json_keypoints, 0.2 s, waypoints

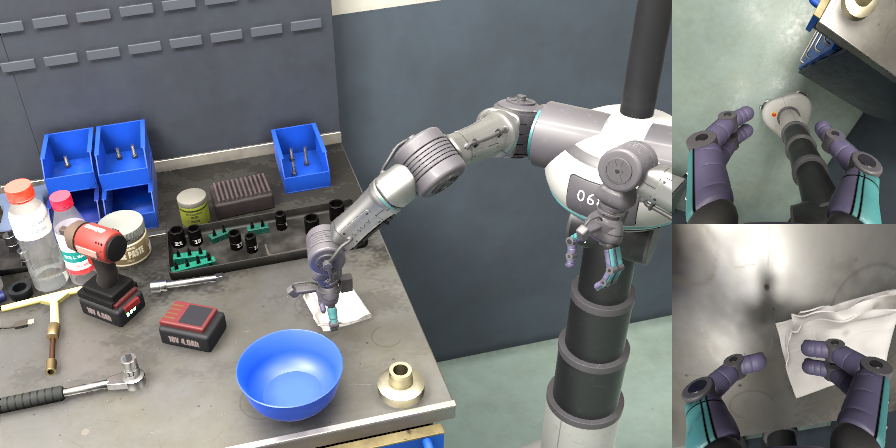R 347 -376 28, -8 -9 -99, -69 -72 12, 23, tips 0 -17 84, 8 16 85, -8 17 85. L 260 30 232, 22 -13 -97, -35 -94 5, 45, tips 0 29 96, 8 -27 97, -8 -28 97. Camera 1176 256 985, -66 -48 -58, -55 83 -7
{"right": {"points": [356.2, -365.9, 147.2, 361.3, -361.2, 25.5, 332.0, -391.8, 30.6], "thumb": [0.0, -17.4, 84.0], "index": [7.6, 16.4, 84.5], "middle": [-7.6, 16.8, 84.8]}, "left": {"points": [233.2, 45.8, 348.0, 248.7, -0.7, 233.7, 271.5, 60.4, 230.6], "thumb": [0.0, 28.9, 95.7], "index": [7.6, -27.2, 96.8], "middle": [-7.6, -28.2, 96.7]}}

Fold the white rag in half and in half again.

{"right": {"points": [322.9, -382.6, 157.0, 332.2, -372.0, 36.0, 304.3, -404.3, 38.5], "thumb": [0.0, -17.3, 84.1], "index": [7.6, 16.8, 84.5], "middle": [-7.6, 17.4, 85.1]}, "left": {"points": [232.7, 45.6, 348.1, 248.2, -0.9, 233.8, 271.0, 60.3, 230.7], "thumb": [0.0, 28.9, 95.6], "index": [7.6, -27.5, 96.8], "middle": [-7.6, -28.5, 96.7]}}
